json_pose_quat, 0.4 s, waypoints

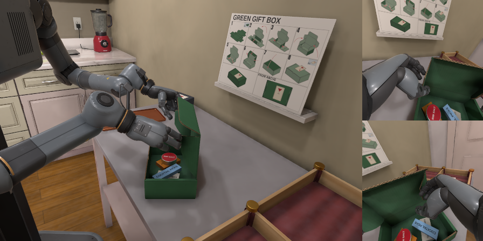R 546 -25 177, 47 56 -68, 78 -62 4, 28, tips 16 24 123, 26 68 123, 6 68 124, -13 40 64. L 557 151 178, 38 -61 -69, -87 -50 -4, 29, tips 16 -23 123, 26 -71 124, 6 -67 124, -13 -41 63. Base. Camera 559 -601 529, 2 89 -45, 100 0 4
{"right": {"position": [0.546, -0.025, 0.177], "rotation": [0.159, -0.823, -0.405, -0.366], "gripper": 0.028, "thumb": [0.016, 0.024, 0.123], "index": [0.026, 0.068, 0.123], "middle": [0.006, 0.068, 0.124], "ring": [-0.013, 0.040, 0.064]}, "left": {"position": [0.557, 0.151, 0.178], "rotation": [0.179, 0.792, -0.468, 0.348], "gripper": 0.029, "thumb": [0.016, -0.023, 0.123], "index": [0.026, -0.071, 0.124], "middle": [0.006, -0.067, 0.124], "ring": [-0.013, -0.041, 0.063]}, "base": [0.000, 0.000, 0.000]}

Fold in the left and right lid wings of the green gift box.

{"right": {"position": [0.533, -0.047, 0.180], "rotation": [0.121, -0.815, -0.468, -0.320], "gripper": 0.051, "thumb": [0.016, 0.011, 0.123], "index": [0.027, 0.083, 0.124], "middle": [0.006, 0.082, 0.124], "ring": [-0.013, 0.040, 0.066]}, "left": {"position": [0.548, 0.174, 0.181], "rotation": [0.139, 0.779, -0.529, 0.306], "gripper": 0.053, "thumb": [0.016, -0.010, 0.123], "index": [0.027, -0.085, 0.123], "middle": [0.006, -0.083, 0.124], "ring": [-0.013, -0.040, 0.067]}}
